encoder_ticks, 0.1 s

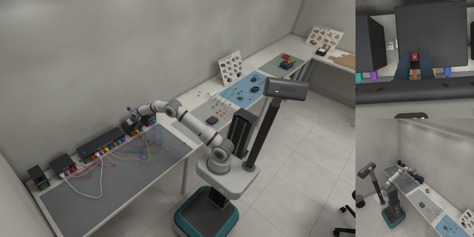R joints 79 64 64 -11 29 20, 191 -776 102, -1 -43 -90, -100 1 1, 15. Torso joints 584. Base. Camera 971 400 1419, -57 -49 -66, -69 72 6
2946,2771,2771,1923,2373,2275,15,584,0,0,2048

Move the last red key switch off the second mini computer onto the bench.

2946,2765,2773,1925,2376,2273,9,584,0,0,2048
